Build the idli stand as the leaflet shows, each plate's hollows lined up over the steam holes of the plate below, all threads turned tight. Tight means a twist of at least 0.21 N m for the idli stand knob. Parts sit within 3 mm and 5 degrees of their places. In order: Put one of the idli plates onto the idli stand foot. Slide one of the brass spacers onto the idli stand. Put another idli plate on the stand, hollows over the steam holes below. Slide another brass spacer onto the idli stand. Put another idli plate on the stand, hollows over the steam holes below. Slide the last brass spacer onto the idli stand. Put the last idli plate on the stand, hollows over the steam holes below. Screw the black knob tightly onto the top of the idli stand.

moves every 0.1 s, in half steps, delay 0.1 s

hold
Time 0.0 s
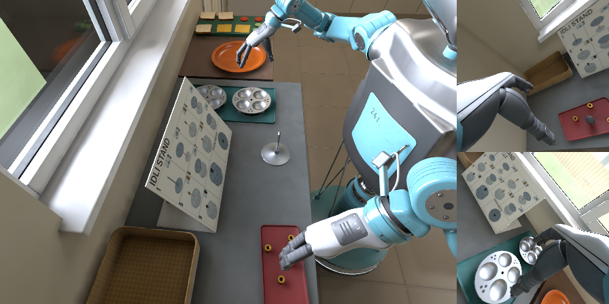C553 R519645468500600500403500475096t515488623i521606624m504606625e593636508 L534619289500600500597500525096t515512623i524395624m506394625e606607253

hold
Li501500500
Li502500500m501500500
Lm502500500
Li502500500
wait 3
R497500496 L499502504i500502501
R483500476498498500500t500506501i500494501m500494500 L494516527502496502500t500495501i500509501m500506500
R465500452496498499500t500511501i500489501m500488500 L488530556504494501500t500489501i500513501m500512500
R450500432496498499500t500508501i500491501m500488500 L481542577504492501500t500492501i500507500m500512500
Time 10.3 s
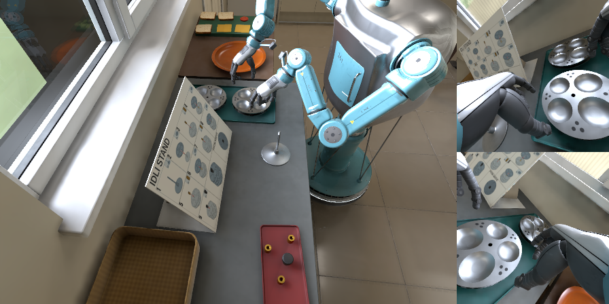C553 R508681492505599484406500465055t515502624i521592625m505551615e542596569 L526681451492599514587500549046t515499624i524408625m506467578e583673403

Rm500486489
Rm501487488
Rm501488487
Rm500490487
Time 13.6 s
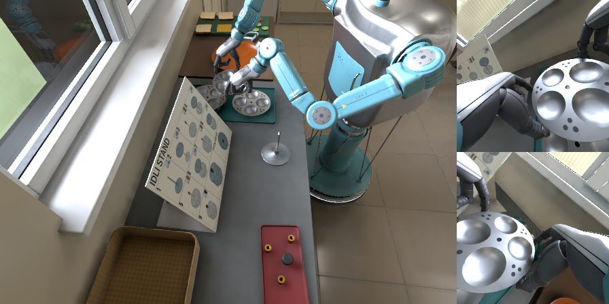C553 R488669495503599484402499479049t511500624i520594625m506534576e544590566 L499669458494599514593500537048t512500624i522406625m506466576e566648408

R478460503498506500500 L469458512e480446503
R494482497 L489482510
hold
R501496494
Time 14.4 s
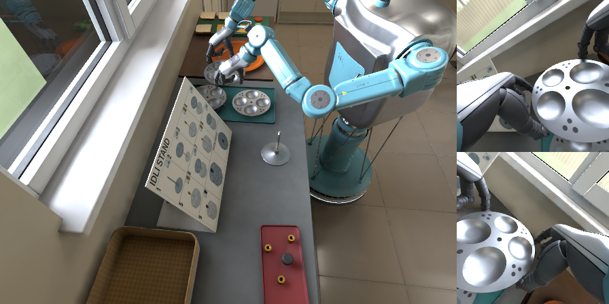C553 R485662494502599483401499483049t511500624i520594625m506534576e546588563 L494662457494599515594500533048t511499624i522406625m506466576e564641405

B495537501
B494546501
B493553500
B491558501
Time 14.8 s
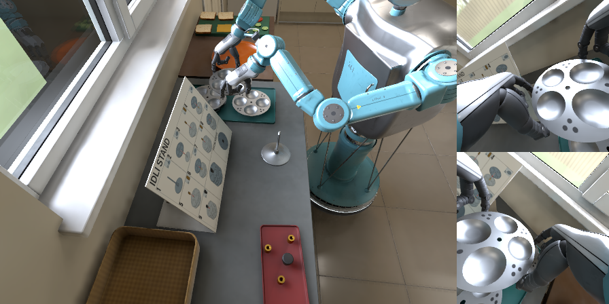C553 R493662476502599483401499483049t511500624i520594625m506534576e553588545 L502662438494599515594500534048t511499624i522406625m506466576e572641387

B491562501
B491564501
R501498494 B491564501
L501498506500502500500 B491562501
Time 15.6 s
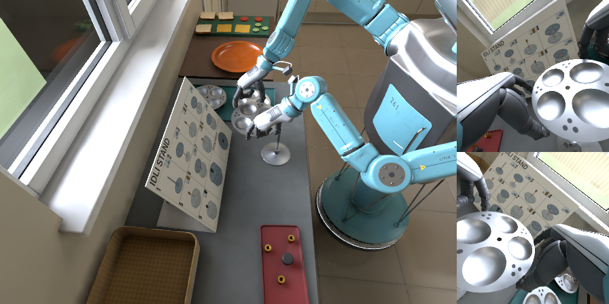C553 R513662426502599484402499482049t511500624i520594625m506534576e573588496 L522662389494599515594500534048t511499624i522406625m506466576e593641338

B496525500
B497515501
hold
hold
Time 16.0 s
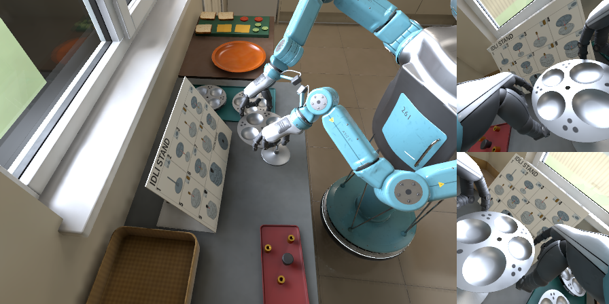C553 R516662419502599484402499482049t511500624i520594625m506534576e576588489 L526662382494599515594500534048t511499624i522406625m506466576e596641331

hold
hold
hold
R479496509 L479498523e492476517
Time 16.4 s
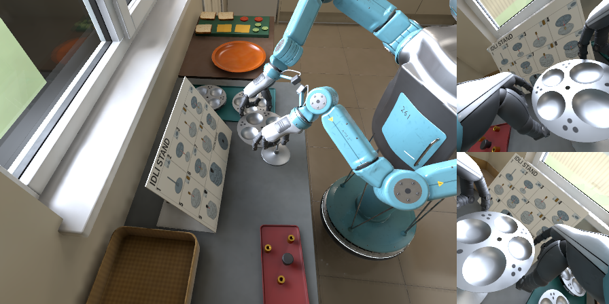C553 R516662419502599484402499482049t511500624i520594625m506534576e576588489 L525662382494599515594500534048t511499624i522406625m506466576e596641331

R455498526 L454498538e484450534
R444498533 L443498546e484438548
R449498531 L449498543e489442554
R468496516 L469496528e495464537
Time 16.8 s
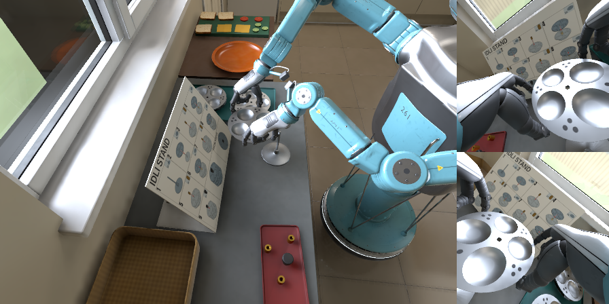C553 R506662426503599484402500482049t511500624i520594625m506534576e575591490 L515662389495599514594500534048t511499624i522406625m506466576e593630340

L488496516
R499498496
hold
R507498495 L507496507
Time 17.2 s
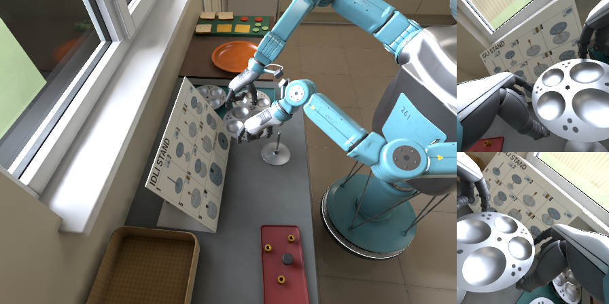C553 R504662427502599484402499482049t511500624i520594625m506534576e575591490 L514662390494599515594500534048t512499624i522406625m506466576e593628342

R533500488 L532498500e501502464
R564502480 L563502492e503496431
R591502472 L589504485e507498416
R601504471 L601506483e512508422
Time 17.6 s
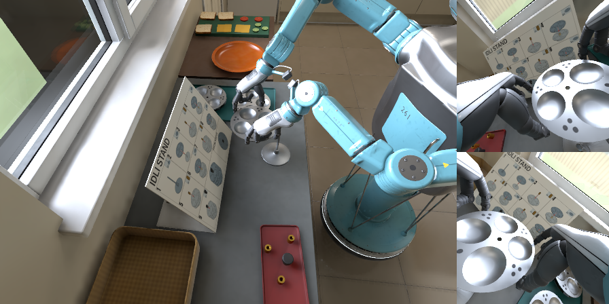C553 R516663424502599484402499482049t511500624i520594625m506534576e578589493 L525662387493599515594501534048t511499624i522406625m506466576e594628329

R591506474 L591510486e514514440
R572508479 L571512491
R546516484 L544516496
R525522489 L522522501
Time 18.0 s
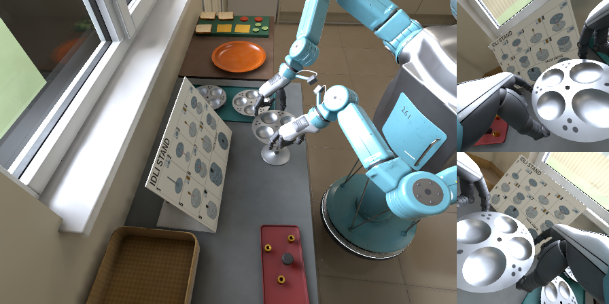C553 R531665421502599484402499482049t511500624i520594625m506534576e580588495 L540665384494599515594501534048t511499624i522406625m506466576e596632319

R511516493 L509516505
L505506505
hold
hold
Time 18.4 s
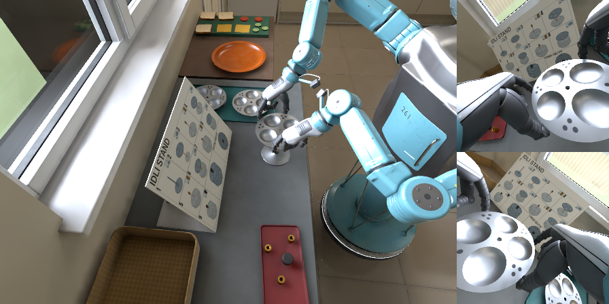C553 R532667421502599484402499482049t511500624i520594625m506534576e579589495 L541667384494599515594501534048t511499624i522406625m506466576e597633319

R501502494 L499502506
R501504494 L499504506
R501506494 L501506506
R501504494 L501506506
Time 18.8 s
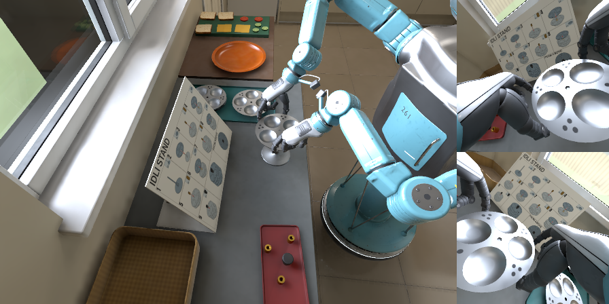C553 R532668421502599484402499482049t511500624i519594625m506534576e579590495 L541668384494599515594500534048t511499624i522406625m506466576e597634319

R501502494 L501504506
hold
hold
hold
R503522496 L501520506
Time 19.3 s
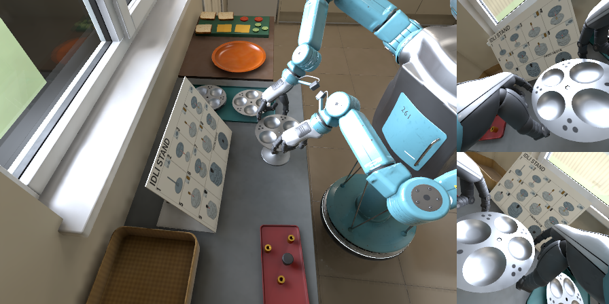C553 R532669421502599484402499482049t511500624i520594625m506534576e578590495 L541669384494599515594500534049t511499624i522406625m506466576e597634319

R503546496 L501544506
R501562494 L501564506
R501568494 L501572506
R501570494 L501572506e508532501
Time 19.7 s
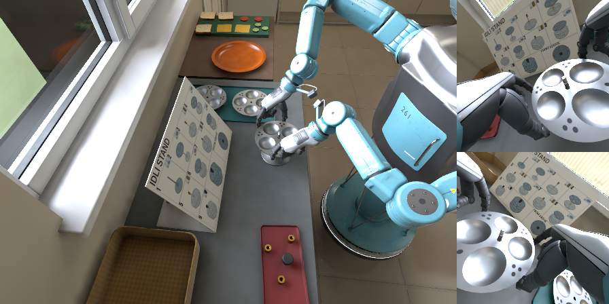C553 R532681421502599484402499482049t511500624i520594625m506534576e574597493 L541681384494599515594500534049t511500624i522406625m506466576e599641319

R501566496 L501566506e508526501
R501550496 L501548506
R503530496 L501528506
R502514500 L502514500
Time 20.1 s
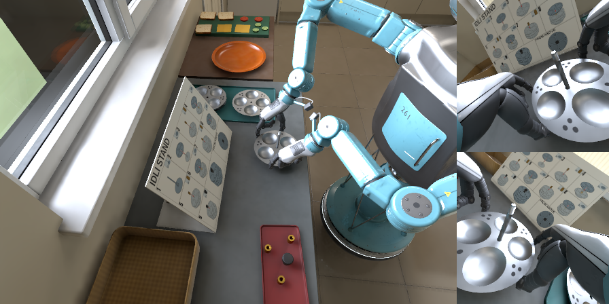C553 R532692421502599484402499482049t511500624i520594625m506534576e571604492 L541692383494599514594500534049t511500624i522406625m506466576e600645319

R499506506 L503506494
R496502513 L504502487
R496500517 L506500485t502499500
R498500512 L505500489
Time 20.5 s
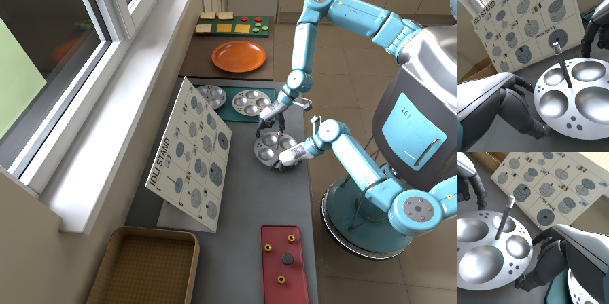C553 R531693423502599483402499482048t515500624i521593625m506534576e572605493 L542693381494599515594500533047t515499624i524408625m506466576e601646316

hold
L500500498
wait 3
R498500502 L498500502
hold
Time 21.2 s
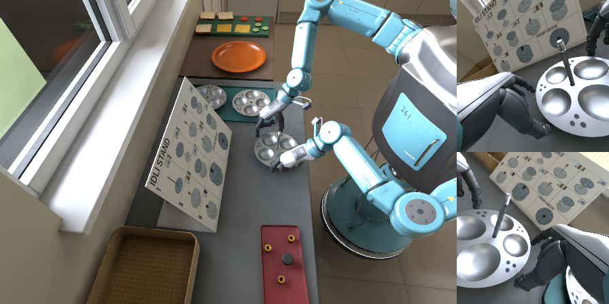C553 R531693423502599483402499482048t515500624i521593625m506534576e573605494 L542693381494599515594500534047t515499624i524408625m506466576e601646316

hold
hold
R499474508 L501478490t500495501i500504500m499495520
R497448521 L503456473498500500500t500489500i500510500m501463549
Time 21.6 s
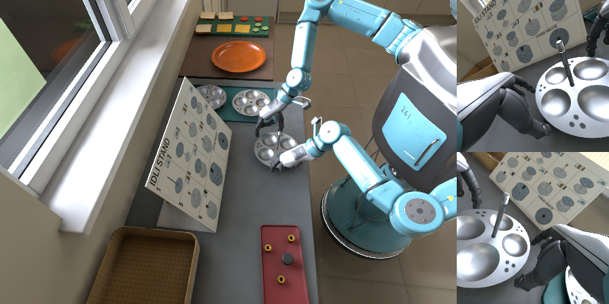C553 R531692424502599483402499482048t515500624i521593625m506534576e573603495 L542692381494599515594500534047t515499624i524408625m506466576e601645315

R490438546 L502462439496498501500t500486500i500513500
R483440571 L498480407492498499500t500488500i500513500e522478435
R478440583 L498492391492498497500t500489500i500512500e531476427
R479440587e564484558 L498492389490496499500t500499500i500501500m500499501e535480429
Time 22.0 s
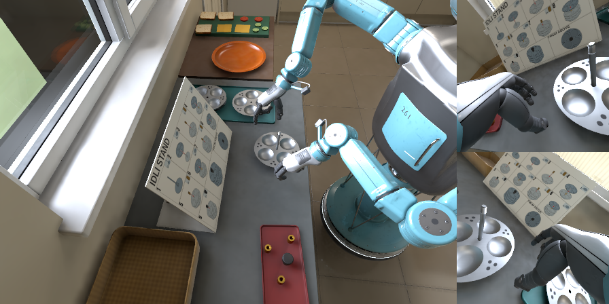C553 R528679435502599483402499482048t515500624i521593625m506534576e584596506 L542686366494599511594502535043t515485624i524422625m506430624e606641303

R479440587502502500500e561492555 L500492389490496499500t501488498i499505499m500506498e540482434
R479442585 L500492391490498499500t500499500i500503500m500499500e543482438
R482446577 L498490389490498499500i500501500m500498500e543482444
R486458562 L498492391490496499500t500490499i500505500m500503500e542484450
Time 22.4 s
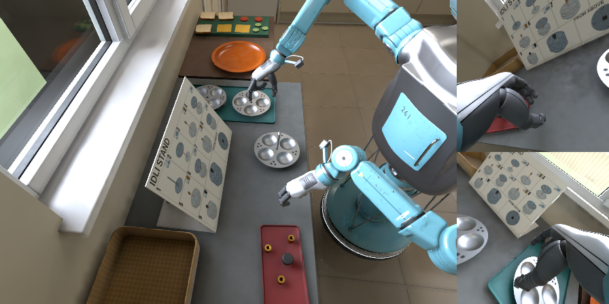C553 R523665455502599483402499483048t515500624i521593625m506534576e597596516 L542684339494600503593504537035t516479624i524428625m507430624e615637289

R491476537 L498494402492496499500t500500501i500501501m500498501e539484459
L500494417494498499500t500494499i500503500m500502500
L500496452t499504501i500499500m500496501
L500498484498498500500
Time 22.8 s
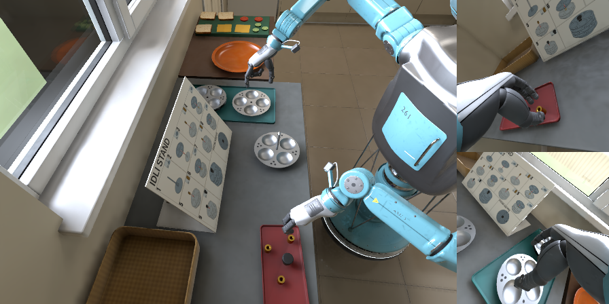C553 R522662460502599483402499483048t515500624i521593625m506534576e599597518 L542682322495600499592505538029t515474624i523430625m507431625e622634282

R500500500
Lt500502500
hold
R500498502
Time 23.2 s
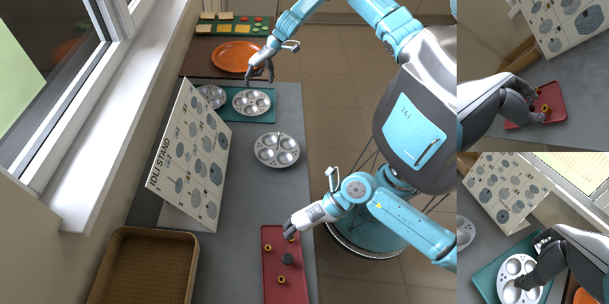C553 R522662460502599484402499483048t515500624i521593625m506534576e599597518 L542682321495600498592505539034t515478624i523429625m507429625e622634282

R500496512500502500500
R499496522500506502500
R500494532502508502500e518512514
R503494540502510502500e524514517
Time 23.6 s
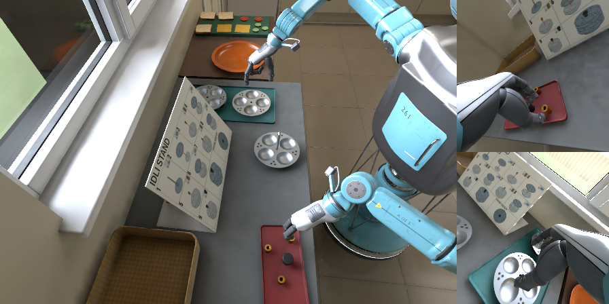C553 R522661465501599484401499486048t515500624i521593625m506534576e602599520 L542682322495600498592505539034t515478624i523429625m507429625e622634282

R504494546500510502500e527520519
R504496548500510500500 L500500500
R506498546500512500500
R509504537500510500500e525546519
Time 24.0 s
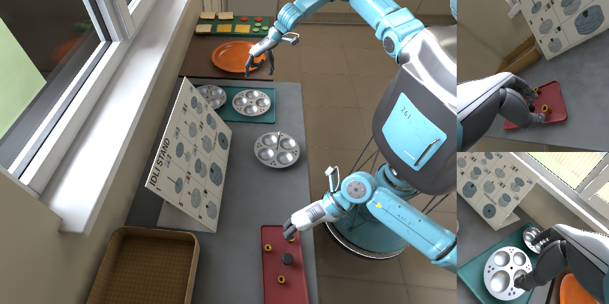C553 R523660475499599484400498495048t515500624i521593625m506534576e608606525 L542682322495600498592505539034t515478624i523429625m507429625e622634282

R509508527498508498500e516546512
R508510515498506498500e511550507
R506512501498504498500e501556504
R502512488498500496500e494560499 Le500502500
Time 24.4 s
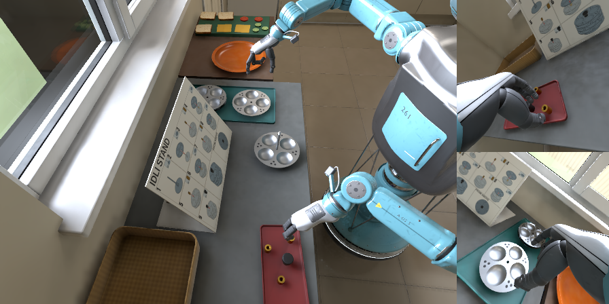C553 R524662478499598482400499498048t515500624i521593625m506534576e610617527 L542682322495600498592505539034t515478624i523429625m507429625e622634282

R501512476498496496500
R497506464498492498500e476552487
R497502458500490498500e472544483
R494496454500490500500e467536480
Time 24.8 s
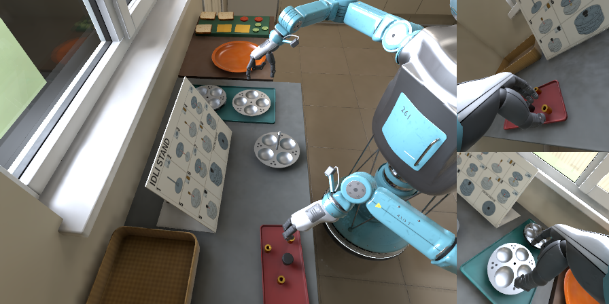C553 R524664471502598481400501494048t515500624i521593625m506534576e606628525 L542682322495600498592506539034t515478624i523429625m507429625e622635282

R492494455500490502500e467528480
R494492456502488502500e469522480
R495490460504490501500e471516481
R496490466502492502500e476510483
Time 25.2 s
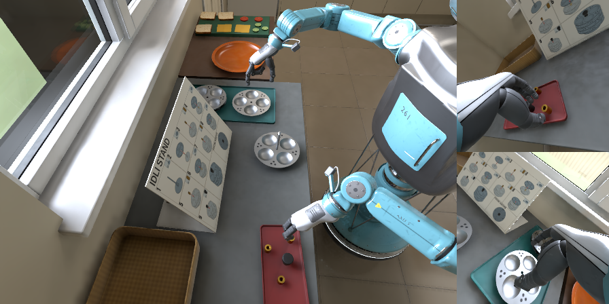C553 R523662461502598483401500486048t515500624i521593625m506534576e599633521 L542682321495600498592506539034t515478624i523429625m507429625e622635282

R497492476502494502500
R498494486
R499498494500498500500
hold
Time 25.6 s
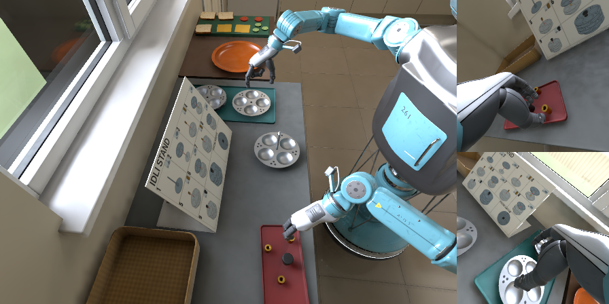C553 R523661458502599484402499483048t515500624i521593625m506534576e596635519 L542682321495600498592505539034t515478624i523429625m507429625e622635282

hold
L491518495
L483536492
L485542494
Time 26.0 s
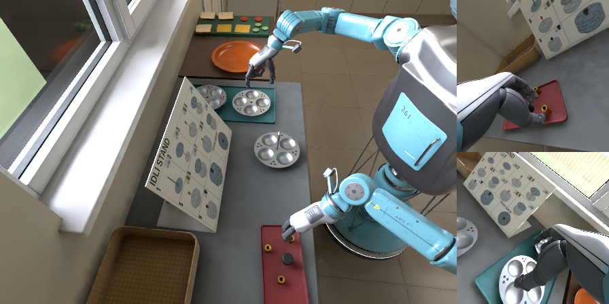C553 R522661458502599484402499482048t515500624i521593625m506534576e596635519 L540686321495600498592505539034t515478624i523429625m507429625e621636283

L490536497
L496532499
L498526498
L500516498
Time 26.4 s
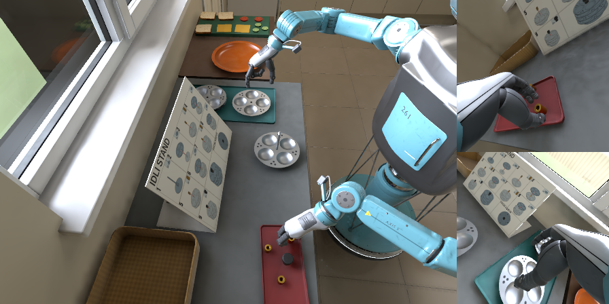C553 R522661458502599484402499483048t515500624i521593625m506534576e596635519 L538693320495600498592505539034t515478624i523429625m507429625e621640285

L500506500
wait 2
Lt500497500i500502500m500503500
Lt500495500i500504500m500505500
Lm500505500
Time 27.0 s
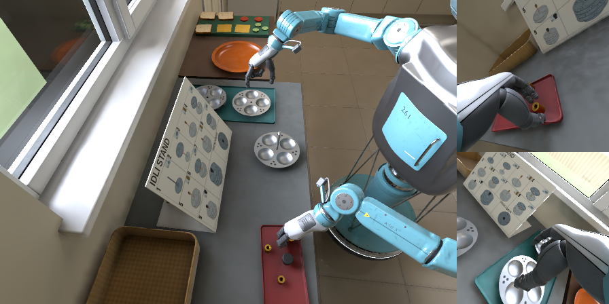C553 R522661458502599484402499483048t515500624i521593625m506534576e596635519 L538694320495600498592505539032t515477624i523430625m506430625e621640285

Lt500496500i500504500m500505500
Lt500496500i500504500m500505500
Lt500496500i500504500m500505500
Lt500496500i500504500m500505500
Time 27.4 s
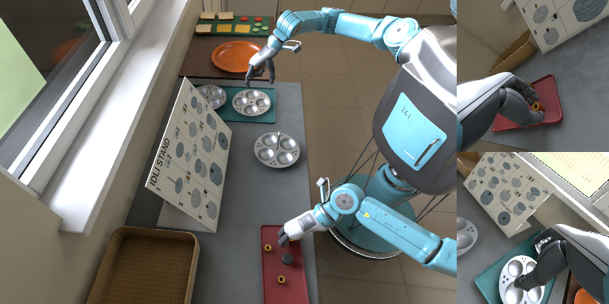C553 R522661458502599484402499483048t515500624i521593625m506534576e596635519 L538694320495600498592505539019t515471624i523436625m506437625e621640285

Lt500496500i500504500m500505500
Lt500496500i500504500m500505500
Lt500501500i500505500m500501500
Li500505500m500500499
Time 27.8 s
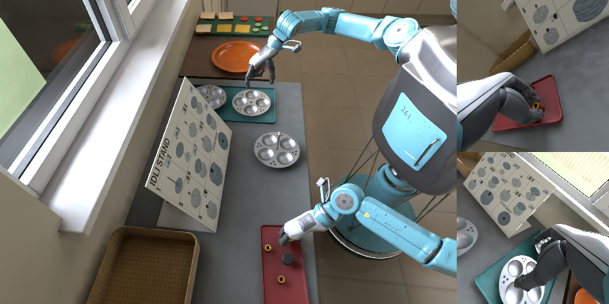C553 R522661458502599484402499483048t515500624i521593625m506534576e596635519 L538694320495600498592506539014t515469625i523439625m507441626e621640285

Lt500498499i501500500m500502499
Lt501489497i500502499m500506498
Lt501483495i499504498m499508497
L500496502
